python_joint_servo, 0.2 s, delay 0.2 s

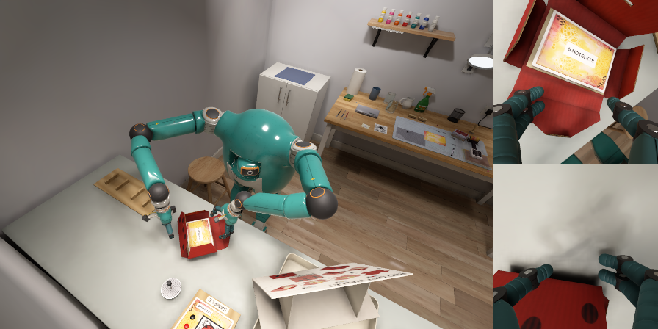R joints 99 59 -84 100 -91 73 5, 510 -154 43, 4 4 -100, -53 -85 -6, 59, tips 0 -39 137, 12 37 138, -12 38 138. L joints 119 57 -110 130 -112 35 -6, 385 19 61, 14 -43 -89, -43 -84 34, 88, tips 0 53 146, 12 -52 147, -12 -52 147. Torso joints 433. Base. Camera 857 366 981, -66 -32 -68, -50 86 7
right.servo_j([1.730, 1.032, -1.466, 1.749, -1.584, 1.273, 0.088])
right.gripper.move(0.059)
right.move_thumb(0.000, -0.039, 0.137)
right.move_index(0.012, 0.037, 0.138)
right.move_middle(-0.012, 0.038, 0.138)
left.servo_j([2.081, 0.994, -1.919, 2.267, -1.949, 0.607, -0.107])
left.gripper.move(0.088)
left.move_thumb(0.000, 0.053, 0.146)
left.move_index(0.012, -0.052, 0.147)
left.move_middle(-0.012, -0.052, 0.147)
torso.move(0.433)
base.move(0.000, 0.000, 0.000)

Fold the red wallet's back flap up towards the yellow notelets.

right.servo_j([1.610, 1.412, -1.428, 2.059, -1.718, 0.994, 0.294])
right.gripper.move(0.060)
right.move_index(0.012, 0.038, 0.138)
left.servo_j([1.986, 0.814, -1.928, 2.359, -2.524, 0.995, 0.026])
